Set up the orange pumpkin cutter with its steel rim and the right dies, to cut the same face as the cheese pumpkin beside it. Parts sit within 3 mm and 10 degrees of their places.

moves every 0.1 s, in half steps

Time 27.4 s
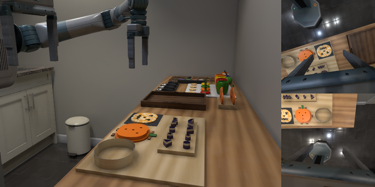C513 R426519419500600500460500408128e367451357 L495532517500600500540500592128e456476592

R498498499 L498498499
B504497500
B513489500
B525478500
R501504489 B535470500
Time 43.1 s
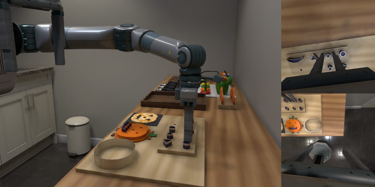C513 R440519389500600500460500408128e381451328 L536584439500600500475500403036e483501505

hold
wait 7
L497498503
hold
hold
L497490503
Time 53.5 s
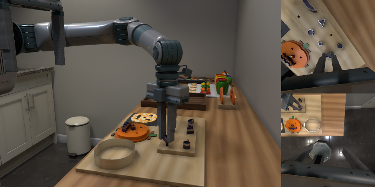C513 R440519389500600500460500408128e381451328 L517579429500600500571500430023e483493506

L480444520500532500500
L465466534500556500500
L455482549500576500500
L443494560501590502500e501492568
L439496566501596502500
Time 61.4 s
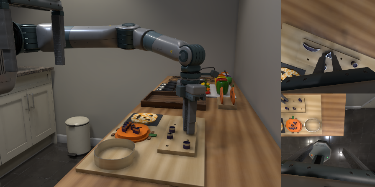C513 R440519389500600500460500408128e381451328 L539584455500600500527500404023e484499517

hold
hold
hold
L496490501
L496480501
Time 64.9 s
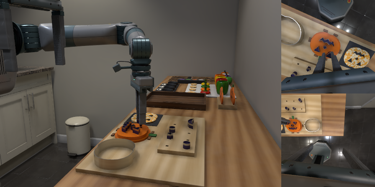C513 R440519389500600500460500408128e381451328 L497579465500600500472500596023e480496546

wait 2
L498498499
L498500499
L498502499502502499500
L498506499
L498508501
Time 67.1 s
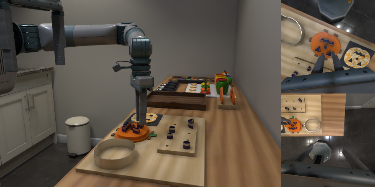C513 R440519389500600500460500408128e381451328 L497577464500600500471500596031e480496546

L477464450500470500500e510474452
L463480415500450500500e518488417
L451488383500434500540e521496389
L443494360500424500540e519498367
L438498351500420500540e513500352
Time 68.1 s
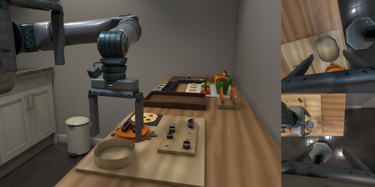C513 R440519389500600500460500408128e381451328 L479574419500600501407500536128e482492503

L487506472498456501500
L496506491498474501500
L498508499
hold
hold
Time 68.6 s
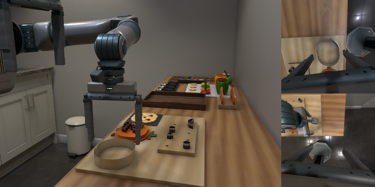C513 R440519389500600500460500408128e381451328 L478576416500600500401500516128e482493499

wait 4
L499500502
hold
hold
L499504504
L501512504
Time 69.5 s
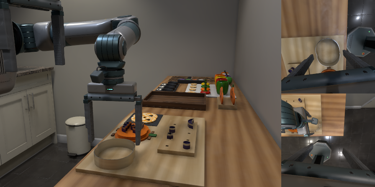C513 R440519389500600500460500408128e381451328 L478576416500600500401500516128e482493500

L501530504
L501544502500498500500
L499544502
L499534502
hold
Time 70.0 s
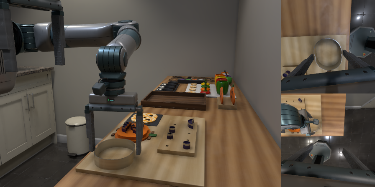C513 R440519389500600500460500408128e381451328 L478584416500600500401500515128e482497499

hold
hold
L498500501500500500460
L498500501500500500460
L498498501500500500460
L499498502500500500490
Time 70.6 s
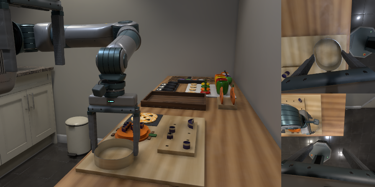C513 R440519389500600500460500408128e381451328 L478585416500600500401500515112e482498499

L499498502500500500490
L499498502500500500490
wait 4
L498490501
L499480502
L499456502
L500436506
L504432524500502500500
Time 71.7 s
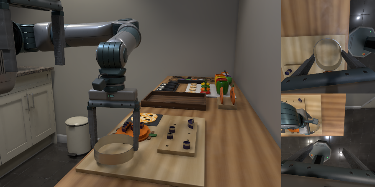C513 R440519389500600500460500408128e381451328 L478579417500600500401500515112e482495500

L510442547500504500500
L520462584500504500500
L528478615500506500500e506484610
L534490640500506500500e502492634
L537496650500508500500e495494640
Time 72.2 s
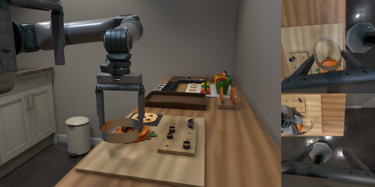C513 R440519389500600500460500408128e381451328 L483572433500600500402500518112e483490517

L536498648500508500500
L531500636502508501500
L524506607502508501500
L515512575
L509520541500504500500
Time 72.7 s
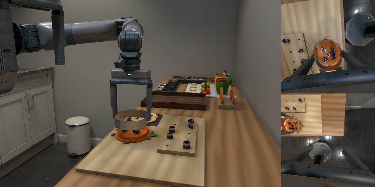C513 R440519389500600500460500408128e381451328 L489572457500600500403500523112e480491542

L503526518
L500526506500502500500
L498524501
L498516501
L498510501
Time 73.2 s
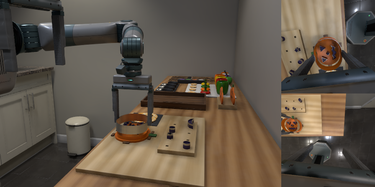C513 R440519389500600500460500408128e381451328 L490578461500600500403500525112e480494544

L498504501
L498502501
hold
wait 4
L498496499
hold
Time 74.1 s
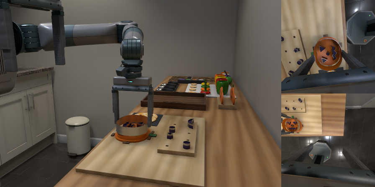C513 R440519389500600500460500408128e381451328 L490579461500600500403500525112e480495544

hold
L496498499
hold
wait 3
L498500501
L498502501499500498500
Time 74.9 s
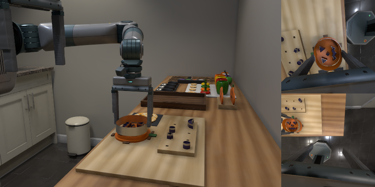C513 R440519389500600500460500408128e381451328 L490579460500600500403500525112e480495543

L498506501
L498508501
L498508501
L498508501
L498508499
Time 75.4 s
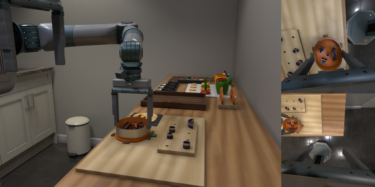C513 R440519389500600500460500408128e381451328 L490581461500600500403500525112e480496543

L498510499
L498510501
L498510501
hold
hold
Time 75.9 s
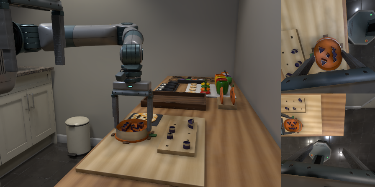C513 R440519389500600500460500408128e381451328 L490583460500600500403500525112e480497543

hold
L498502501500500500516
hold
hold
hold
L498494501
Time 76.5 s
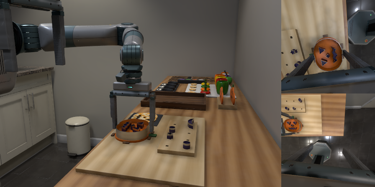C513 R440519389500600500460500408128e382451328 L490584460500600500403500525128e480497543

L496488501
L498466501
L498438501e498462499
L498406499
L496380499
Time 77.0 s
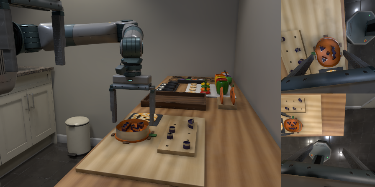C513 R440519389500600500460500408128e381451328 L490578460500600500403500525128e480492543

L496370501
L498374501
L498398501
L498430501
L498462501
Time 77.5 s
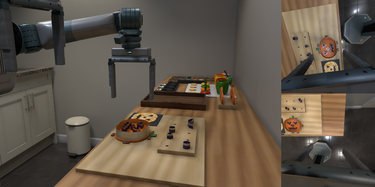C513 R440519389500600500460500408128e381451328 L490553460500600500403500525128e478481545

L498482501
hold
hold
hold
hold
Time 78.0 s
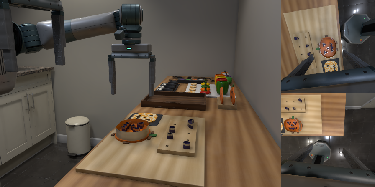C513 R440519389500600500460500408128e381451328 L490551460500600500403500525128e478480545

hold
hold
hold
hold
hold
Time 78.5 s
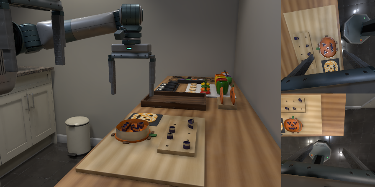C513 R440519389500600500460500408128e381451328 L490551460500600500403500525128e478480545

done
